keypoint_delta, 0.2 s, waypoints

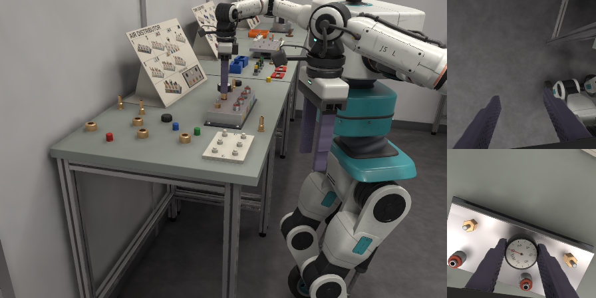R 13 439 1436, 0 100 0, 4 0 100, 49. L 186 361 734, 0 100 0, -15 0 99, 68. Base. Camera 1390, 1 43 90, 100 -2 0

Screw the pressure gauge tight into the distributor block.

R500500500473500518526500482 B500500500
